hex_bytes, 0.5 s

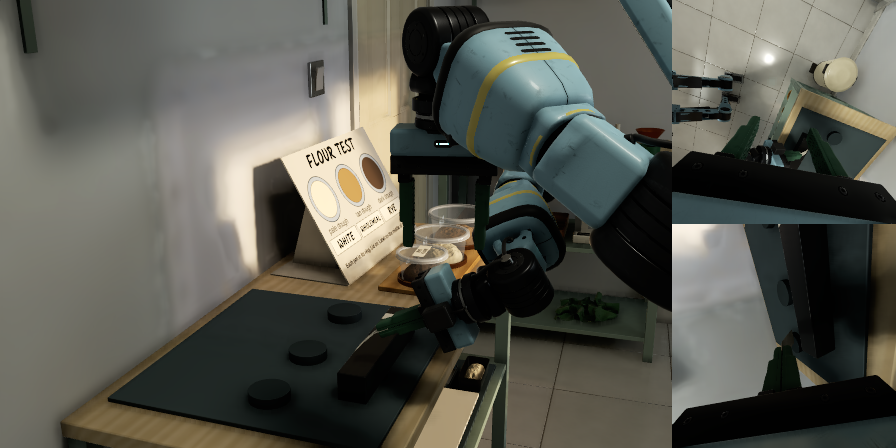R 61 455 995, -84 43 33, 41 90 -16, 0. L 111 248 777, 0 100 0, -98 0 22, 66. Base. Camera 1370, -1 28 96, 100 3 0

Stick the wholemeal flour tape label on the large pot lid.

7FE7FD804800800800FFF80080080080080080066A7E471F7FF
